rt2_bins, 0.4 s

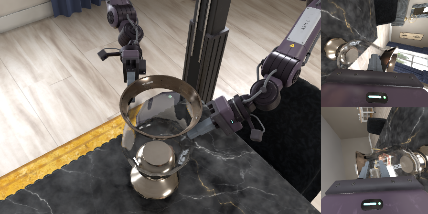R 561 355 382, 53 81 -26, -14 -22 -96, 28. L 508 562 388, 78 -33 -53, 48 -22 85, 0. Camera 919 916 1108, -42 -50 -76, -80 60 5

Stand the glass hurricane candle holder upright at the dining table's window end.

0 176 106 134 128 128 128 185 177 106 134 128 128 128 254
